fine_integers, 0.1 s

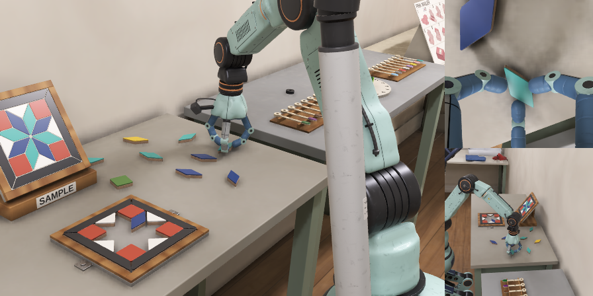R 432 -201 8, 1 0 -100, 47 -88 0, 28, tips 0 -24 132, 19 11 132, -19 10 132. Base. Camera -327 895 597, 53 -75 -40, -80 -59 5
43203,-20118,813,30468,7602,139,2832,0,-2366,13199,1870,1058,13222,-1883,1001,13225,0,0,0

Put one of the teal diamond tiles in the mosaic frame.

43203,-20118,1313,30467,7602,137,1340,0,-2279,13142,1587,898,13055,-1616,963,13088,4,1,0
